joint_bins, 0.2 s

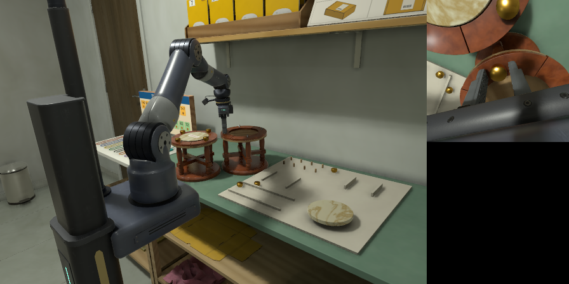R joints -22 55 54 0 71 -114, 606 224 199, 0 0 -100, 69 72 0, 35. Torso joints 574. Base. Camera -372 -746 583, 65 70 -31, 72 -69 -7

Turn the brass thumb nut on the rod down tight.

128 128 128 128 128 36 82 128 128 128 128
